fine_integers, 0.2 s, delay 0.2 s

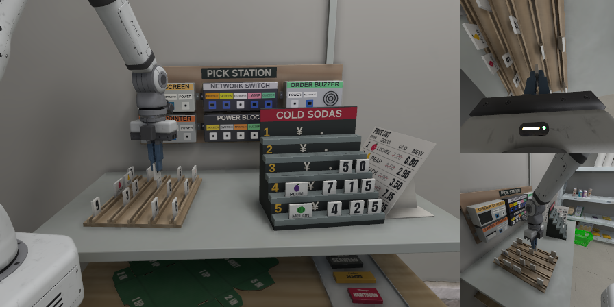R 525 -91 110, 1 0 -100, -5 -100 0, 4. Camera -226 -404 337, 96 15 -24, 15 -99 -1
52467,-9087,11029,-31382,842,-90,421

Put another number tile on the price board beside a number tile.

49323,-18335,15065,-30988,5275,5,21
